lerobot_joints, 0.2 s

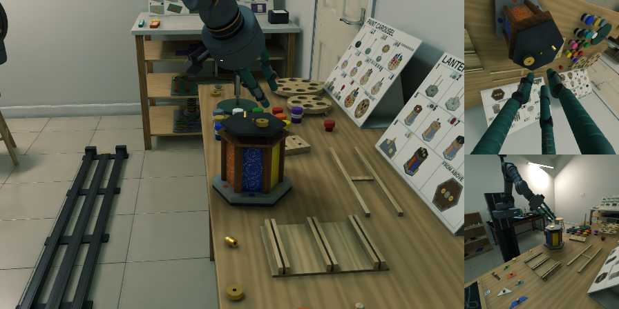R joints -10 16 37 100 54 41 -119, 721 137 1064, 42 49 -77, -77 64 -2, 33. Torso joints 851. Base. Camera 569 -766 1360, 9 90 -43, 100 -10 0
{"j1.pos": -10.4, "j2.pos": 15.7, "j3.pos": 36.7, "j4.pos": 100.4, "j5.pos": 54.0, "j6.pos": 41.1, "j7.pos": -119.0, "grip.pos": 26, "t1.pos": 850.9, "forward.pos": 0.0, "left.pos": 0.0, "turn_left.pos": 0.0}

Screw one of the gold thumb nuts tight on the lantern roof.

{"j1.pos": -9.6, "j2.pos": 10.5, "j3.pos": 38.0, "j4.pos": 92.5, "j5.pos": 32.5, "j6.pos": 41.9, "j7.pos": -112.4, "grip.pos": 26, "t1.pos": 850.9, "forward.pos": 0.0, "left.pos": 0.1, "turn_left.pos": 0.0}
